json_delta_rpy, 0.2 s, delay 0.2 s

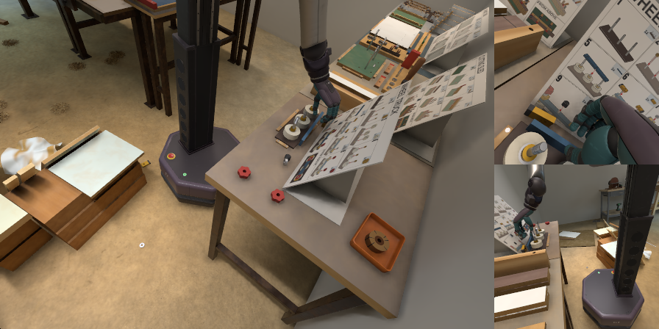R 493 149 890, 0 0 -100, 95 31 0, 21, tips 15 29 125, 21 65 125, 4 64 125, -12 65 121, -28 67 109. Base. Camera 790 -553 1412, -39 49 -78, 62 77 17

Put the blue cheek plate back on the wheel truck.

{"arm": {"position": {"x": -0.5, "y": -0.8, "z": -8.2}}}
